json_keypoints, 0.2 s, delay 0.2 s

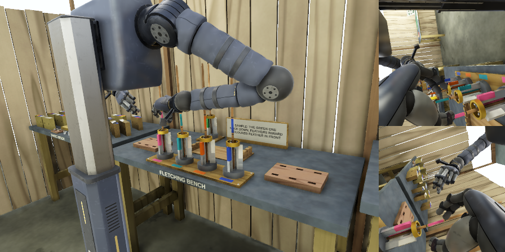R 227 28 1018, 50 54 -67, -24 84 49, 40, tips 15 19 124, 24 75 125, 6 74 125, -10 40 66, -21 39 59. L 245 253 1028, 57 -50 -65, 66 75 0, 39, tips 15 -20 124, 24 -74 125, 7 -74 126, -10 -41 66, -22 -39 59. Base. Camera -421 -744 1221, 70 67 -24, 68 -73 -6
{"right": {"points": [166.5, -37.1, 1098.9, 234.3, 2.4, 1003.2, 219.9, 52.8, 1032.7], "thumb": [14.7, 19.3, 124.2], "index": [24.2, 74.7, 125.3], "middle": [6.0, 74.2, 125.2], "ring": [-9.6, 39.8, 66.2], "little": [-21.3, 39.2, 59.4]}, "left": {"points": [176.1, 313.1, 1105.6, 264.2, 274.9, 1027.8, 225.1, 230.3, 1027.9], "thumb": [14.6, -19.9, 124.4], "index": [23.7, -74.1, 125.5], "middle": [6.8, -74.3, 125.8], "ring": [-10.0, -40.6, 66.0], "little": [-21.6, -38.6, 59.4]}, "base": [0.0, 0.0, 0.000]}

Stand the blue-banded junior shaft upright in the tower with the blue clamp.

{"done": true}
